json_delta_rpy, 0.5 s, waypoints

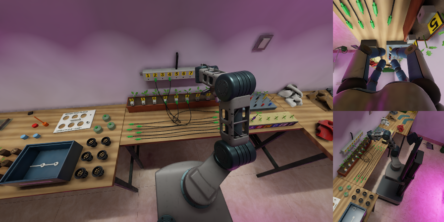R 536 -326 187, 0 -62 -78, 67 -58 46, 28, tips 0 -24 157, 24 0 158, 0 23 157, -24 0 157. Base. Head -8 50. Camera 16 152 727, 64 -9 -77, -14 -99 0

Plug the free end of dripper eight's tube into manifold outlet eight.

{"arm": {"position": {"x": 17.4, "y": -25.5, "z": -84.2}, "rotation": {"roll": -0.3, "pitch": -0.2, "yaw": -6.8}, "thumb": {"thumb_x": 0.0, "thumb_y": -0.8, "thumb_z": 0.6}, "index": {"index_x": -0.2, "index_y": 0.0, "index_z": 0.0}, "middle": {"middle_x": 0.0, "middle_y": 0.1, "middle_z": 0.0}, "ring": {"ring_x": -0.1, "ring_y": 0.0, "ring_z": 0.0}}}
